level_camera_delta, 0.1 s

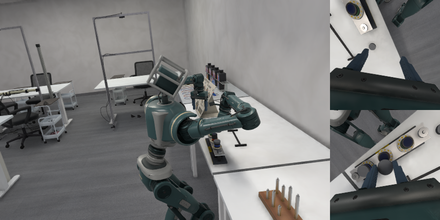R 257 595 1312, -30 95 9, 37 3 93, 38. L 184 535 1541, 0 100 0, -81 0 59, 80. Base. Camera 747, -3 32 95, 99 11 0

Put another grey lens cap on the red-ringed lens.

R489504503504492501490 L500500500 B500500500
